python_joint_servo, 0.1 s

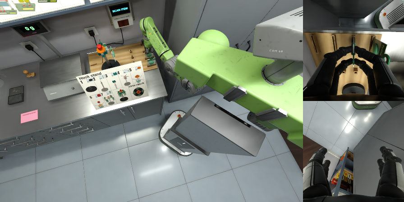R joints 2 8 75 23 130 134 39, 579 -210 142, 0 0 -100, 0 100 0, 126, tips 18 -74 147, 18 74 147, -18 74 147, -18 -74 147. L joints 70 -6 71 44 54 -140 35, 238 619 104, 0 0 -100, -63 -78 0, 0, tips 19 6 146, 18 -7 146, -18 -6 146, -18 6 146. Torso joints 822. Base. Camera -322 165 1032, 24 20 -95, 58 -81 -2
right.servo_j([0.028, 0.134, 1.312, 0.400, 2.273, 2.342, 0.674])
right.gripper.move(0.126)
right.move_thumb(0.018, -0.074, 0.147)
right.move_index(0.018, 0.074, 0.147)
right.move_middle(-0.018, 0.074, 0.147)
right.move_ring(-0.018, -0.074, 0.147)
left.servo_j([1.215, -0.113, 1.239, 0.776, 0.941, -2.447, 0.618])
left.gripper.move(0.000)
left.move_thumb(0.019, 0.006, 0.146)
left.move_index(0.018, -0.007, 0.146)
left.move_middle(-0.018, -0.006, 0.146)
left.move_ring(-0.018, 0.006, 0.146)
torso.move(0.822)
base.move(0.000, 0.000, 0.000)

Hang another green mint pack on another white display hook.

left.servo_j([1.214, -0.112, 1.254, 0.766, 0.950, -2.458, 0.628])
left.move_thumb(0.018, -0.020, 0.129)
left.move_index(0.018, 0.028, 0.120)
left.move_middle(-0.018, 0.032, 0.119)
left.move_ring(-0.018, -0.031, 0.119)
